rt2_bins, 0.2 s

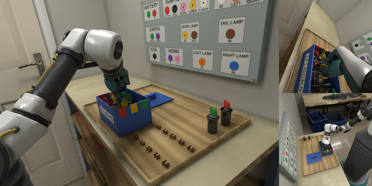R 448 -237 943, 18 -2 -98, 58 81 9, 1, tips 15 35 124, 16 56 125, 7 45 63, -10 43 56, -22 42 51. Base. Camera 118 -673 1163, 66 67 -35, 68 -73 -11

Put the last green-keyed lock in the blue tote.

0 128 128 136 128 128 128 251 128 127 128 127 130 128 128 127 130 128 128 130 128 127 130 128 128 128
